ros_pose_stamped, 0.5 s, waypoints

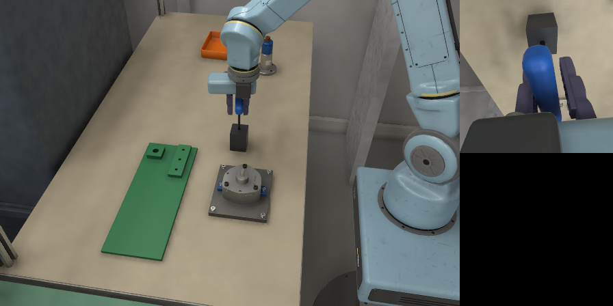R 468 -111 116, -1 1 -100, 99 13 -1, 24. Camera 364 688 727, 12 -72 -68, -99 -17 0
pose: {position: {x: 0.4676, y: -0.1107, z: 0.1164}, orientation: {x: -0.659, y: -0.752, z: -0.001, w: 0.006}}
gripper: {position: 0.0238}

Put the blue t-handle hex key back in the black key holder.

pose: {position: {x: 0.4635, y: -0.1104, z: 0.1204}, orientation: {x: -0.659, y: -0.752, z: -0.001, w: 0.006}}
gripper: {position: 0.0303}
